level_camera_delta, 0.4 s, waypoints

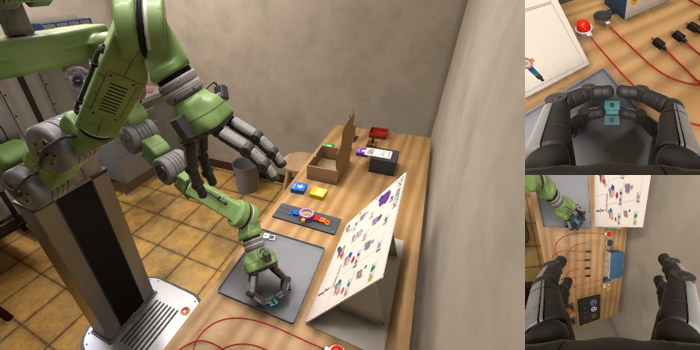R -55 262 415, 42 90 -9, 84 -42 -35, 126, tips 18 -74 147, 18 74 147, -18 74 147, -18 -74 147. L -5 721 497, 32 67 -67, -90 0 -44, 2, tips 18 12 128, 18 -6 126, -18 -17 131, -18 17 131. Base. Camera 748, -3 53 85, 100 5 0

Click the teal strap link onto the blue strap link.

R500500500 L501484503500500500500t500500500i500500500m500510495r500490495 B500500500
